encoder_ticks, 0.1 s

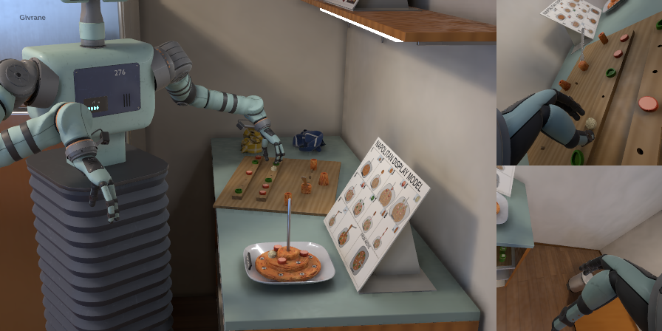R joints 38 56 -33 132 78 -115 100, 419 -203 250, 0 0 -100, 100 0 0, 81, tips 13 -10 103, 18 89 104, 3 90 105. L joints -49 37 52 67 124 -72 -56, -45 691 61, 0 0 -100, -98 -20 0, 29, tips 12 -19 104, 17 -60 105, 3 -61 106. Torso joints 339. Base. Camera 1537 -735 752, -73 61 -32, 64 77 0
2479,2683,1675,3553,2936,735,3185,81,13,-10,103,18,89,104,3,90,105,1492,2469,2638,2809,3453,1226,1408,29,12,-19,104,17,-60,105,3,-61,106,339,0,0,2048

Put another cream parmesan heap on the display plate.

2479,2683,1675,3553,2936,735,3185,81,13,-10,103,18,89,104,3,90,105,1503,2470,2633,2801,3447,1230,1405,29,12,-19,104,17,-60,105,3,-61,106,339,0,0,2048
